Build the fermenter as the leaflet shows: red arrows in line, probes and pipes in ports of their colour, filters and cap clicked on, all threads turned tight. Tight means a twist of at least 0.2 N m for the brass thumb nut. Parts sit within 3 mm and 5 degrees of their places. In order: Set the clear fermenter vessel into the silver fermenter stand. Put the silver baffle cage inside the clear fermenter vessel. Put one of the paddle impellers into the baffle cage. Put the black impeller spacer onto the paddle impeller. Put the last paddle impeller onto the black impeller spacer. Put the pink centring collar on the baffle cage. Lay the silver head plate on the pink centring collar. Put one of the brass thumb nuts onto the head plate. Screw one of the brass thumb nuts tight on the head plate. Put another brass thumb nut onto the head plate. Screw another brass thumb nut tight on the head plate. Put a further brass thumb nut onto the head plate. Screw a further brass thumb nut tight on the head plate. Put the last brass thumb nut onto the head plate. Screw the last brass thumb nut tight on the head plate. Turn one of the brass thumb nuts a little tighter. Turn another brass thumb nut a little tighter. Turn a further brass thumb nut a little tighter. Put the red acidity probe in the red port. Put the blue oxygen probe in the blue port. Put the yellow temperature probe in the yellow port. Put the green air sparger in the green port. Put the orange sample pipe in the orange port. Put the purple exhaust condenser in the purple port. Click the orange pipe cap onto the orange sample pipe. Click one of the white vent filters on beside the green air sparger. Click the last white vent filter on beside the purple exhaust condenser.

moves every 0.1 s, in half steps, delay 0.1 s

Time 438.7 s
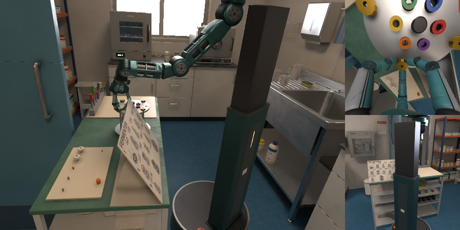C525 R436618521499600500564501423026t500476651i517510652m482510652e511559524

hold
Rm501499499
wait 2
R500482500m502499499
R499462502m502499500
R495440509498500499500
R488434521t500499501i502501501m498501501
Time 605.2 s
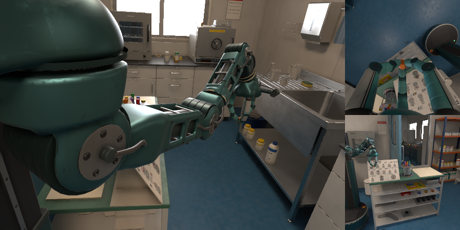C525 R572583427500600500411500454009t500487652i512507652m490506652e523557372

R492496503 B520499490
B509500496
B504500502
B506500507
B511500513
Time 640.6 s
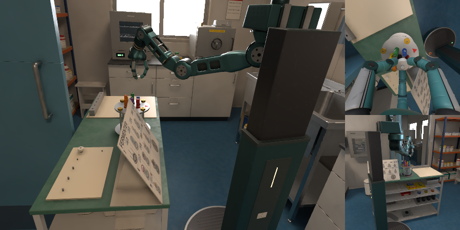C525 R456581549500600500569500427023t500480652i518510652m484509652e519560514

Rt501519490i479482485m518488489
Rt501519490i479482485m518488489
R494504500t501519490i479482485m518488489
R486510498500502500500t501519490i479482485m518488489
R474522492t501519490i479482485m518488489
R464534491500504500500t501519490i479482485m518488489
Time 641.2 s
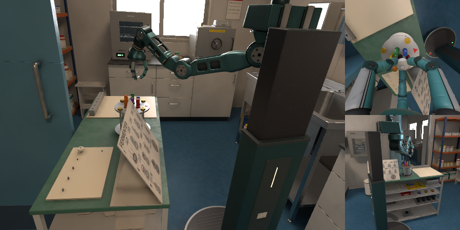C525 R454583549500600500568500427023t500480652i518510652m484509652e518559513

R467542491t501519490i479482485m518488489
R477538495501502501500t501520489i478481484m520487488
R490526496t501523488i475479481m523485486
R497512500t501519490i479482485m518488489
Rt501519490i479482485m518488489
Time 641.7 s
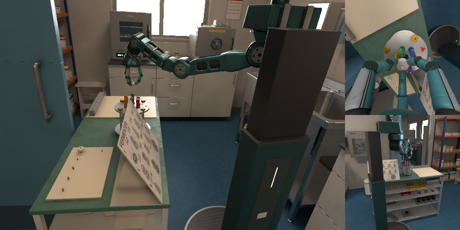C525 R448591547501600500567500426023t500480652i518510652m484509652e517558512

Rt501519490i479482485m518488489
Rt501519490i479481485m518488489
R500510500t501519490i479481485m518488489
R499528499499500501500t501519490i479481485m518488489
R500536497t501519490i479481485m518488489
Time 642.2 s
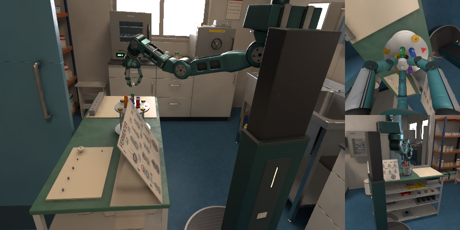C525 R448592548500600500567500426023t500480652i518510652m484510652e517559512

R501530499t501519490i479481485m518488489
R500524500t501519490i479481485m518488489
R500522500t501519490i479481485m518488489
R500526500t501519490i479481485m518488489
R500530500t501519490i479481485m518488489
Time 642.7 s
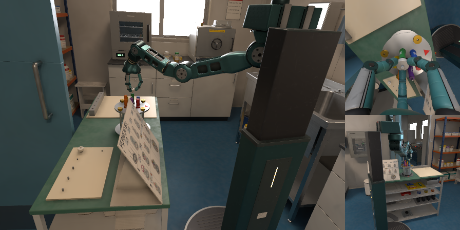C525 R448600547499600500567500426023t500480652i518510652m484509652e519563511

R500528500t501519490i479481485m518488489
Rt501521489i476480483m521486488
Rt501524487i474479480m524485485
Rt501526485i471477477m526483482
R500524500t500525487i469482479m530483479
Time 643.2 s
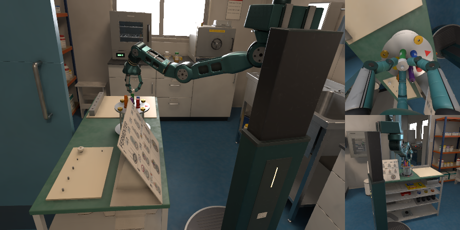C525 R448601547498600500567501426023t500480651i518510651m484509651e519563511

R500520500
R500512500
R500506500
R500500500
R500498500
hold
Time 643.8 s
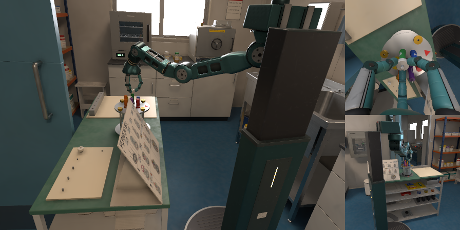C525 R448601547500600500567500426023t500480652i518510651m484509651e519563511

Rt500522489i472484482m526485483
Rt500518492i477487487m521488488
Rt500517492i478487487m520488488
Rt500508496i489494495m510494495
Rt500500499i499500500m501500500
Rt500499500i501500500m499500500
Rt500499500i501501500m499501500
Rt500499500m499501500
R501500501t500497499i502501499m498501499
Rt500494500i505503500m494504500
Ri505503500
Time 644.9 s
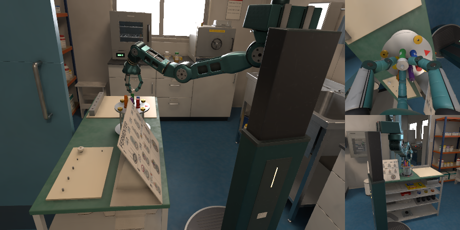C525 R448600547500600500567500426029t500476652i520512652m481511652e519563511

R500500500m495503501
hold
hold
R500480500
R501460501500502500500
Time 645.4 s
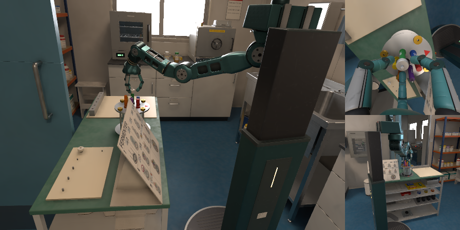C525 R448599547500600500567500426041t500471652i525515652m475514652e518563511

R510436510500504500500
R523430522500506500500
R544444544500510500500
R563472562500514500500
R576488571499518499500
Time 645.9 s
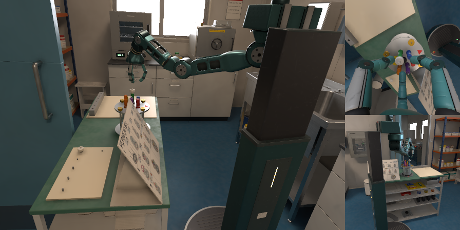C525 R454586553499600500563501422041t500471652i525515652m475514652e518559514

R579488571499518499500
R579486565501518499500
R578486563501518499500
R577488558500518497500
R574490556499518499500
